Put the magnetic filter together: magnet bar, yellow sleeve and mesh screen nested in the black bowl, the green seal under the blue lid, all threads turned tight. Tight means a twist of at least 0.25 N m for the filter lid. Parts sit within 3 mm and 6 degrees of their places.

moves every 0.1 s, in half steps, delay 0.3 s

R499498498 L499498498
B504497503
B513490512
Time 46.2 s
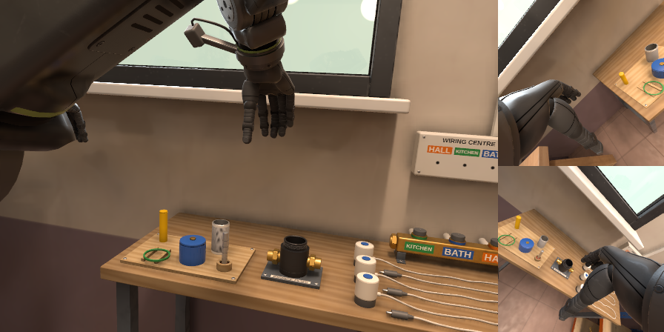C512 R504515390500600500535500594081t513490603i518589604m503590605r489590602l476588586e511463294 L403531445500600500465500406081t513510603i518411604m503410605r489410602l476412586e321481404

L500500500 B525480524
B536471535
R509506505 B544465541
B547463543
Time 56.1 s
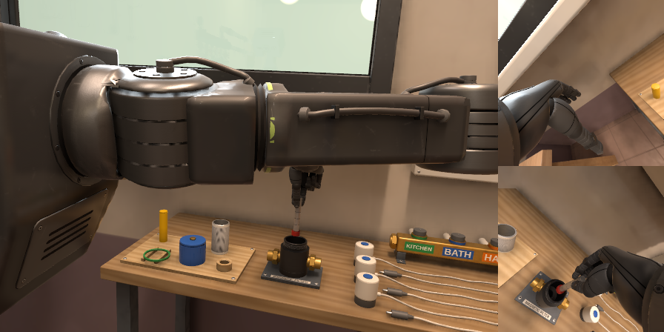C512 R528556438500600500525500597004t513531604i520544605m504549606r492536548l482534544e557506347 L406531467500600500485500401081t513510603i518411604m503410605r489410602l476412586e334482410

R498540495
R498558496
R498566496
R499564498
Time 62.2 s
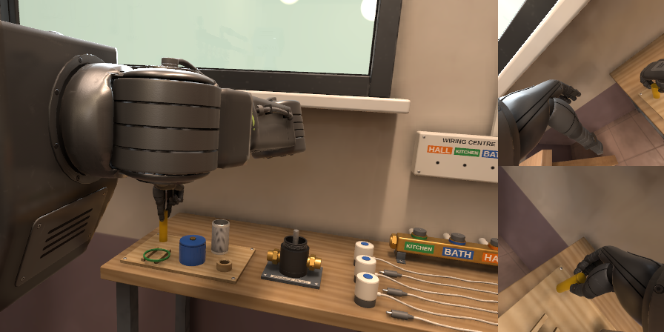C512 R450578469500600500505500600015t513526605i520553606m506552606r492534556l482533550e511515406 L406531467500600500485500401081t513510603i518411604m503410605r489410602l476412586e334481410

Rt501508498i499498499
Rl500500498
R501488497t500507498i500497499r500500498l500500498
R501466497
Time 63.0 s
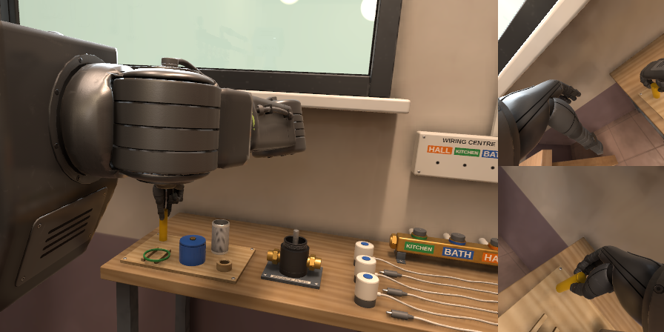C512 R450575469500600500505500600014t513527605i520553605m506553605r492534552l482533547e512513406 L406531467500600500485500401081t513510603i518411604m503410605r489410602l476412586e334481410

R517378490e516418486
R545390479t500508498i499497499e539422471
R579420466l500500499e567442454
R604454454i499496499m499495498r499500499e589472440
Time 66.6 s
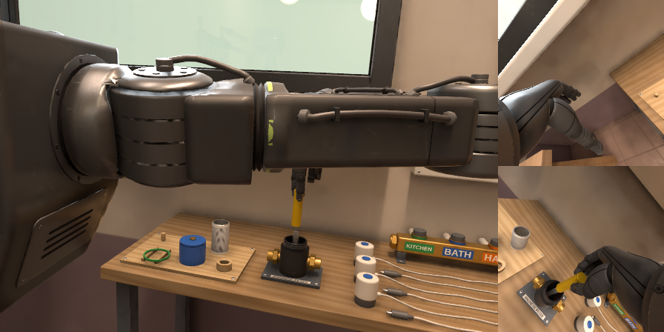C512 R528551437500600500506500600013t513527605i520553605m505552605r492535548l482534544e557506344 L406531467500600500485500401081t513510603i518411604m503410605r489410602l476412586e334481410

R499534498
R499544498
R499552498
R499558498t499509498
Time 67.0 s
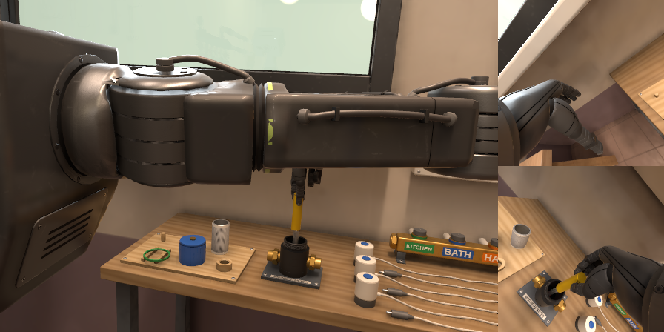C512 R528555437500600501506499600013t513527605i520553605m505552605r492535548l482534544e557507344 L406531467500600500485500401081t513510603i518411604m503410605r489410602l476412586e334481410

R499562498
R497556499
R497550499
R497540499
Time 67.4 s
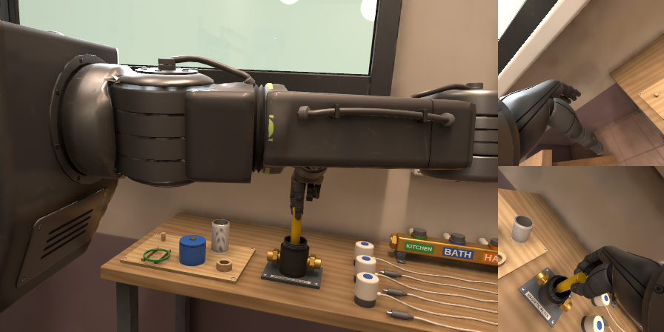C512 R528564437500600501506499600013t512527605i520553605m505553605r492535548l482534544e557508345 L406531467500600500485500401081t513510603i518411604m503410605r489410602l476412586e334481410

R499530498
R499520498
hold
R499502498
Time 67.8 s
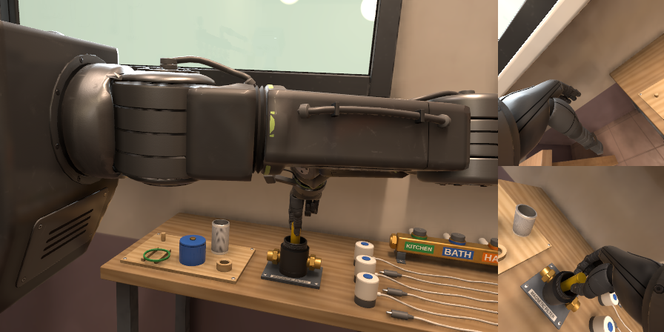C512 R528571437500600501506499600013t511527605i520553605m505553605r492535548l482534544e557510346 L406531467500600500485500401081t513510603i518411604m503410605r489410602l476412586e334481410

hold
hold
hold
R499498498t501507498m500496499
R499496498t500502500i500499500m500499500
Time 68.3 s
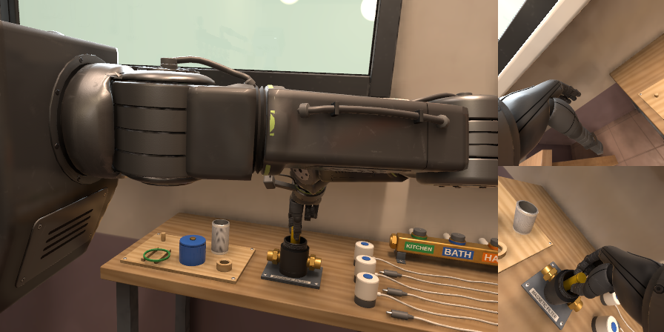C512 R528572437500600501506499600013t511527605i520553605m505553605r492535548l482534544e557510346 L406531467500600500485500401081t513510603i518411604m503410605r489410602l476412586e334481410

Rt500499500i500501500m500501500
R499492498t500499500i500501500m500501500
R497480499t500498500i500502500m500502500
R496464500t500498500i500503500m500502500
R481452507500502500500t500494499i500506500m500505499r500500501l500500501e499484512
R462446517500504500500t501490499i500511500m500510499r500500503l500500502e494480531 Le503496501
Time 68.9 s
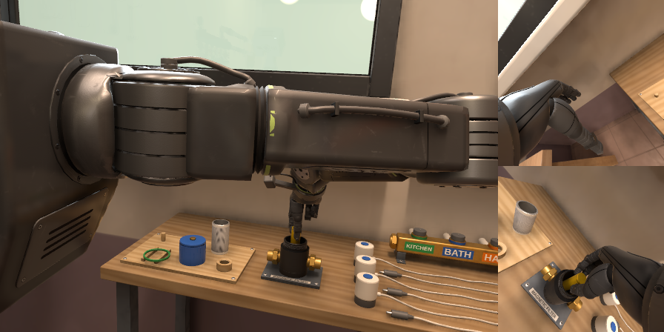C512 R528571437500600501506499600017t511525605i520554605m505554606r492535548l482534544e557510346 L406531467500600500485500401081t513510603i518411604m503410605r489410602l476412586e334481410

R427458533500508500500t501486499i500515500m500514500l500499503
R399476548500514500500t501484500i500517500m500517500r500500503l500500503
R377490558500516500500t500487500i500512500
R368496563500518500500t500492500i500505500r500500502l500500501e447490639
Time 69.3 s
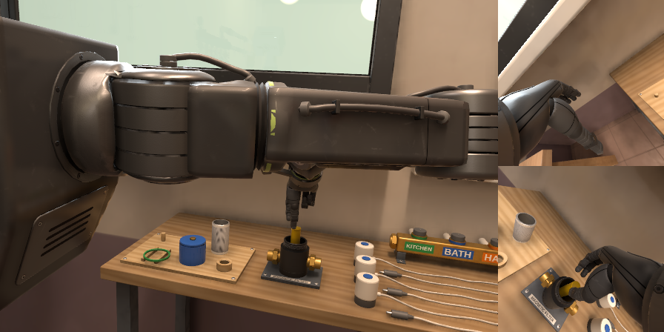C512 R523564439500600501508499600038t512515605i520566605m505565605r492535551l482534546e556507350 L406531467500600500485500401081t513510603i518411604m503410605r489410602l476412586e334480410

R364498564500518500500l500500501e436490639
R368500563500518500500r500500502e424490636
R384512555500516500500l501500501
R405526543500512500500r500499501
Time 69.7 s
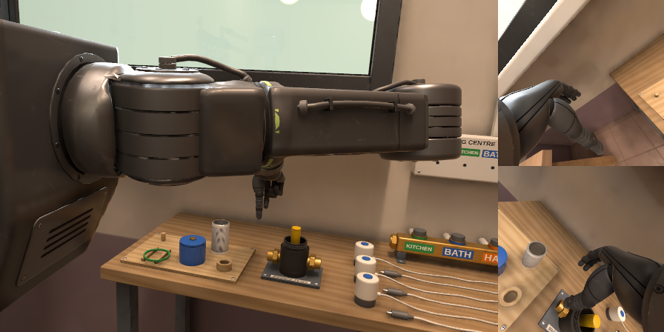C512 R504563449500600500517500599062t512502605i520577605m505576605r492535553l481534548e549506370 L406531467500600500485500401081t513510603i518411604m503410605r489410602l476412586e334481410

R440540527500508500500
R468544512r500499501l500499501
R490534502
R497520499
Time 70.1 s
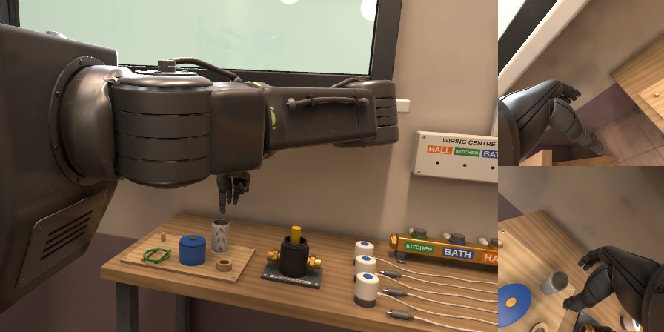C512 R487566457500600499525501597062t512502605i520577605m505576605r492534555l482534549e539507386 L406531467500600500485500401081t513510603i518411604m503410605r489410602l476412586e334481409

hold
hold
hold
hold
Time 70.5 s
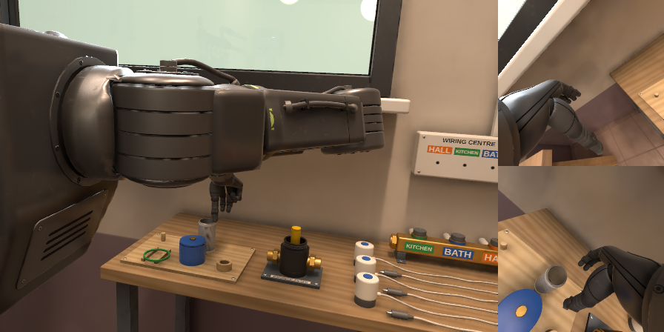C512 R486571458500600499525500597062t512502605i520577605m505576605r492534555l482533550e537509388 L406531467500600500485500401081t513510603i518411604m503410605r489410602l476412586e334481409

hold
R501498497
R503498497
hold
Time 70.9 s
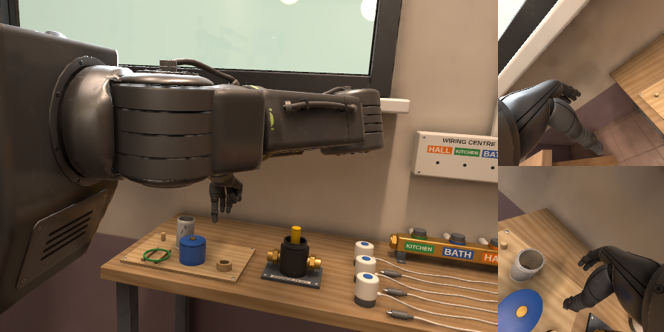C512 R486571458500600500525500597062t512502605i520577605m505576605r492534555l482533550e537509388 L406531467500600500485500401081t513510603i518411604m503410605r489410602l476412586e334481409

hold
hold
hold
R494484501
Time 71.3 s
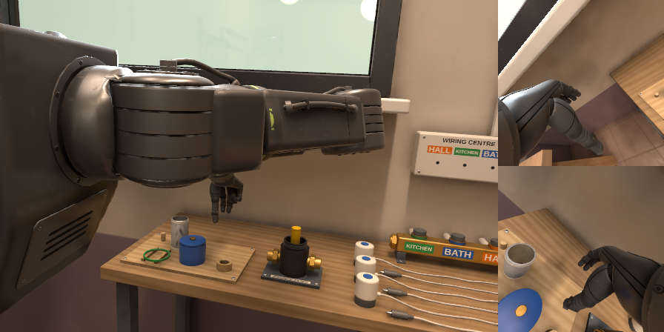C512 R486571458500600500525500597062t512502605i520577605m505576605r492534555l482533550e537509387 L406531467500600500485500401081t513510603i518411604m503410605r489410602l476412586e334481409

R485470500
R460466503
R434472506e459486541
R409484509e440476556 Le500504504
R398494512e422464564
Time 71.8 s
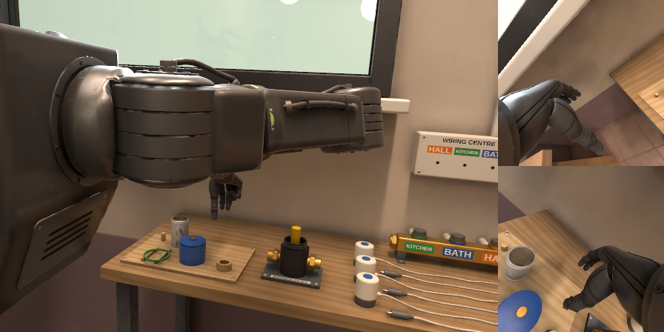C512 R484568458500600500525500597062t512502605i520577605m505576605r492534555l482533550e536508388 L406531467500600500485500401081t513510603i518411604m503410605r489410602l476412586e334481409

R401504510e418466562
R416512508e429476548
R443522504
R466528502
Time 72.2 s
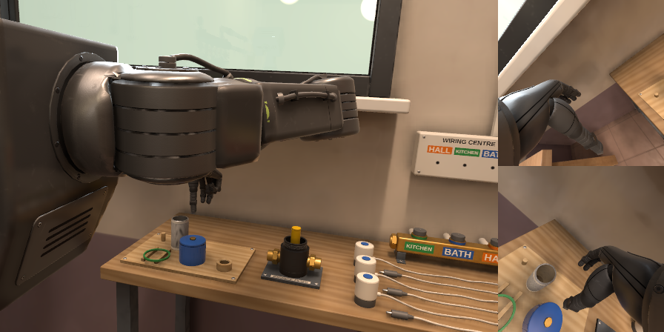C512 R469566460500600499525501597062t512502605i520577605m505576605r492534555l482533550e526504397 L406531467500600500485500401081t513510603i518411604m503410605r489410602l476412586e334481410

R485522500
hold
hold
hold
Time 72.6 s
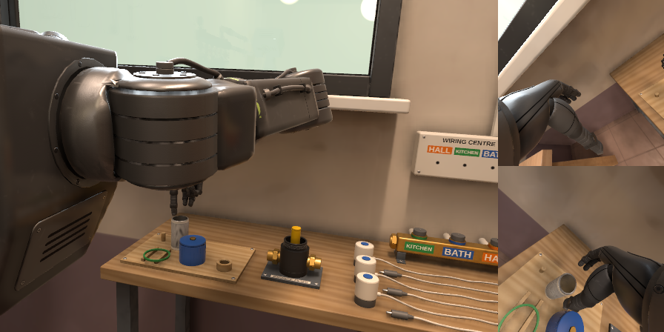C512 R462570461500600499525501597062t512502605i520577605m505576605r492534555l482533550e519504402 L406531467500600500485500401081t513510603i518411604m503410605r489410602l476412586e334482410

hold
R501518497t500502500i500498500m500497500
R502534499t500504500i500496500m500495500
R502544499i500496500m500495500
R500540500503500501500t500504500i500496500m500495500
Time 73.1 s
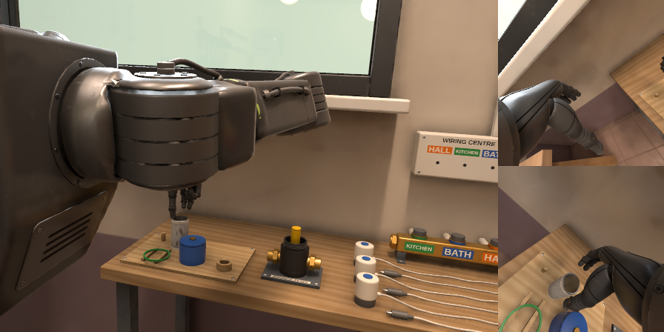C512 R461571461500600500525500597062t512502605i520577605m505576605r492534555l482533550e519504402 L406531467500600500485500401081t513510603i518411604m503410605r489410602l476412586e334482410

R499526498t500504500i500496500m500495500
Rt500504500i500495500m500495500
R501504497t500504500i500495500m500495500
Rt500504500i500495500m500495500
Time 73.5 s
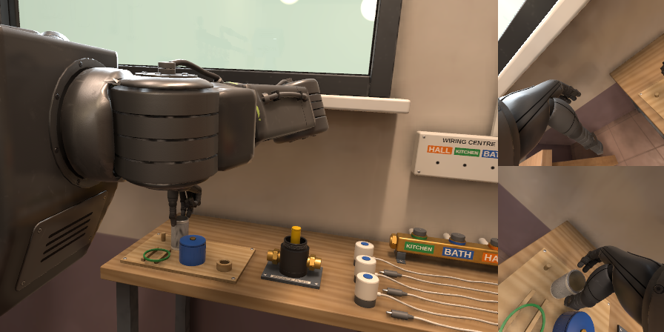C512 R462577461500600500525500597052t512506605i520572605m505570605r492534555l482533550e518508402 L406531467500600500485500401081t513510603i518411604m503410605r489410602l476412586e334482410

Rt500504500i500495500m500495500
Rt500504500i500495500m500495500
Rt500504500i500495500m500495500
Rt500499500i500495500m500501500
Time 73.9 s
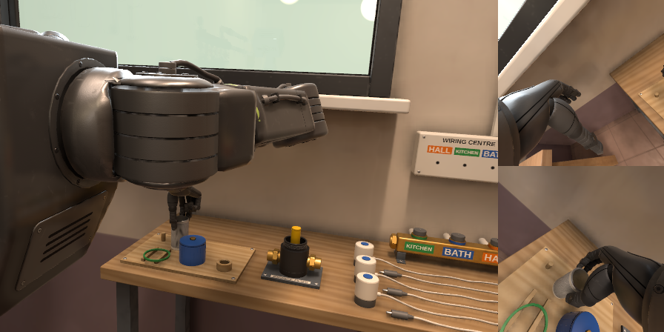C512 R462579461500600500525500597041t512511605i520565605m505564605r492534555l482533550e518509402 L406531467500600500485500401081t513510603i518411604m503410605r489410602l476412586e334482410

Rt500502500i500499500m500499500
Rt501507499i500498499m500497499r500500499l501500499
Rt501512499i499496499m500495499r500500497l501500498
hold
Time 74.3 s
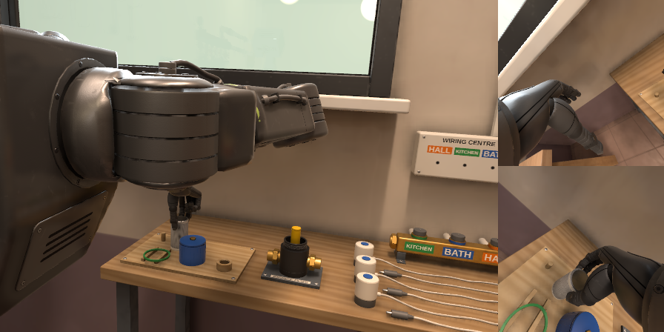C512 R462579461500600500525500597038t512511605i520561606m505562605r492534555l482533550e518509402 L406531467500600500485500401081t513510603i518411604m503410605r489410602l476412586e334482410

R499488498i499495499m500495498l501500498
R499466498r500500498l501500498e498480501
R501440497r500500498e505462496
R501414497m500495499r500500498l500500498e502434495
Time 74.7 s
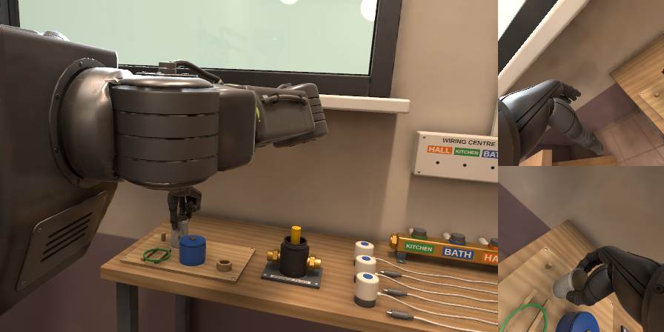C512 R462579461500600500525500597036t513513605i520561605m505561605r492534553l482533548e518509402 L406531467500600500485500401081t513510603i518411604m503410605r489410602l476412586e334482410

R507398497e504422489
R518384492r500500498l500500498
R545396484
R577424471
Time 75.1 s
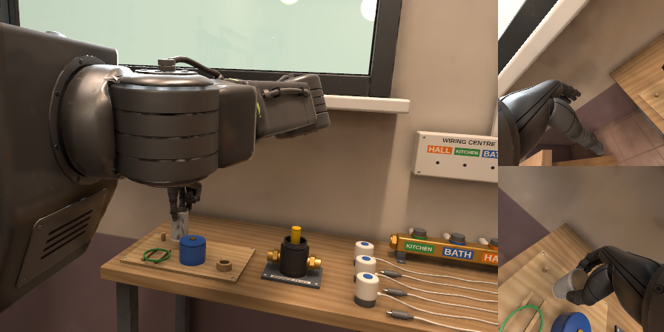C512 R462570461500600501525499597036t513513605i520561605m505561605r492534551l483533546e519500401 L406531467500600500485500401081t513510603i518411604m503410605r489410602l476412586e334481410

R607454460t500510498r500501498l500501499
R622472455
R628480452
R630482452497500499500
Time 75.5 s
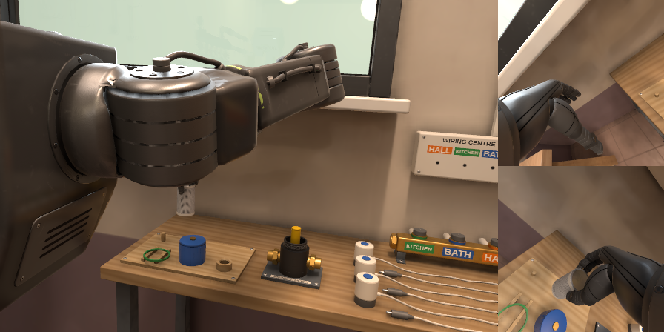C512 R469554459500600501525499597036t513513605i520561605m505561605r492534549l482533544e528493394 L406531467500600500485500401081t513510603i518411604m503410605r489410602l476412586e334481410

R630482452
R630482452e568510394
R628482452i500495499r499501499l500501500
R628482452
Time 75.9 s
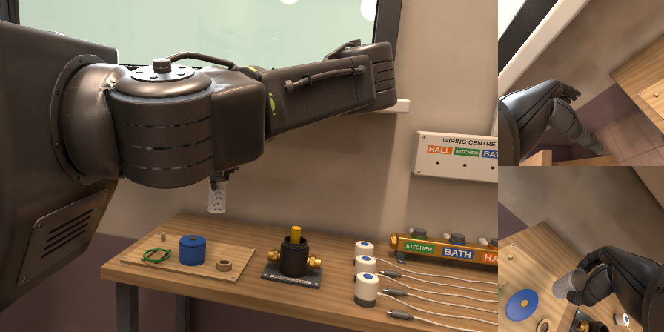C512 R489551451500600501525500597036t512513604i520561605m505561605r492534548l482534543e543494378 L406531467500600500485500401081t513510603i518411604m503410605r489410602l476412586e334481410

R628482452
R629486454
R610506461
R577536471
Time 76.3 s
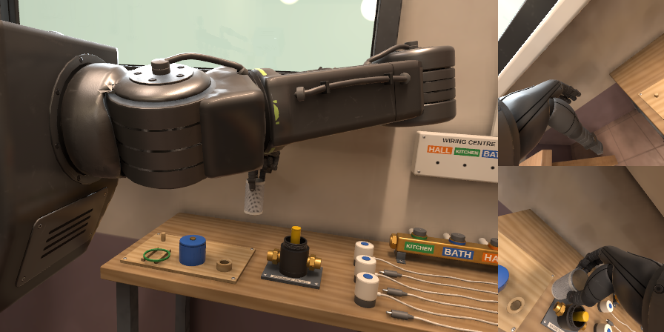C512 R510548444500600500525500597036t512513604i520561605m505561605r491535547l482535543e553497360 L406531467500600500485500401081t513510603i518411604m503410605r489410602l476412586e334481410

R543556483
R518560492
R505546496
R499528498
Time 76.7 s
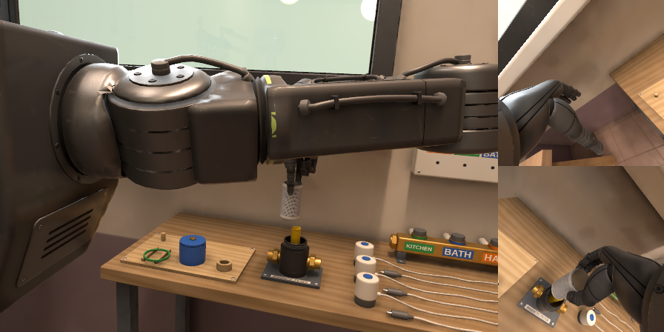C512 R527550438500600500525500597036t512513604i520561605m505561605r491535547l482535543e556502348 L406531467500600500485500401081t513510603i518411604m503410605r489410602l476412586e334481410

hold
R499504498
hold
hold
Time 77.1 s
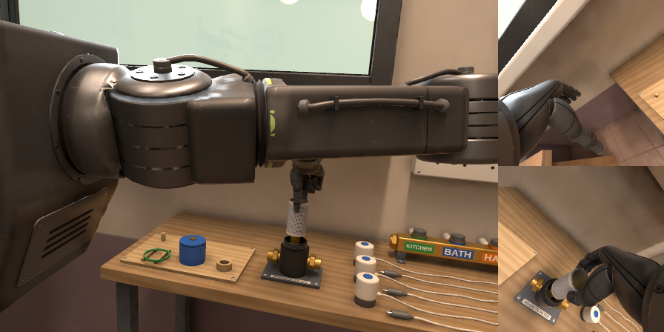C512 R528558438500600500525500597036t512513604i520561605m505561605r491535547l482535543e556504348 L406531467500600500485500401081t513510603i518411604m503410605r489410602l476412586e334481410

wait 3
R497498497
hold
hold
R497498499
hold
hold
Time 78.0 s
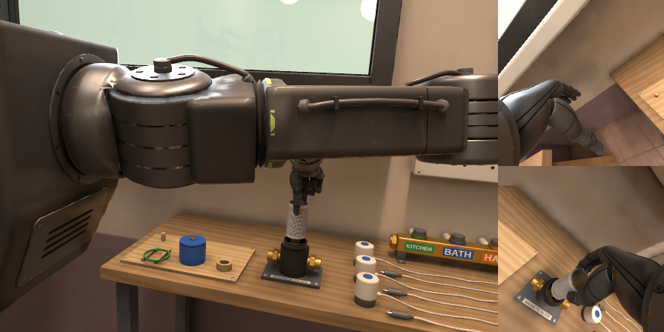C512 R528558438500600500525500597036t512513604i520561605m505561605r491535547l482535543e556504348 L406531467500600500485500401081t513510603i518411604m503410605r489410602l476412586e334481410

R499500498502500499500
R498502496
R498508496
R498516496
R499526498e499500507
R499534498e498500510
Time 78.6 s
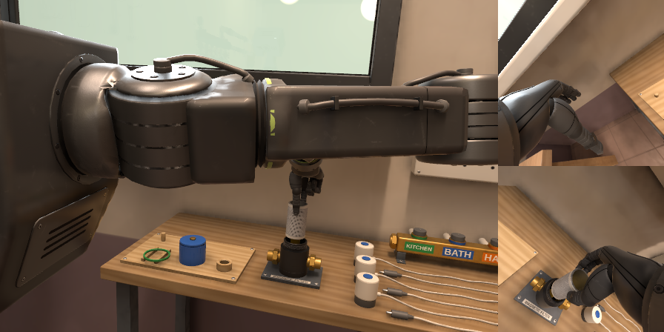C512 R528559438500600500525500597036t512513604i520561605m505561605r491535547l482535543e556504348 L406531467500600500485500401081t513510603i518411604m503410605r489410602l476412586e334481410

R499542498
R499550498
R499550498
R499546498502500499500
